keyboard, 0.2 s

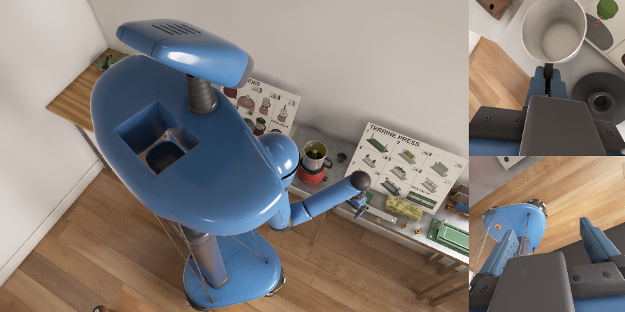R 386 1376 603, 0 100 0, 67 0 -74, 94. L -98 1447 1043, -35 83 44, 93 37 4, 11. Base. Camera 1549, -5 85 53, 100 6 0

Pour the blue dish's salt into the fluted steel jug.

L> a1 f2 x11
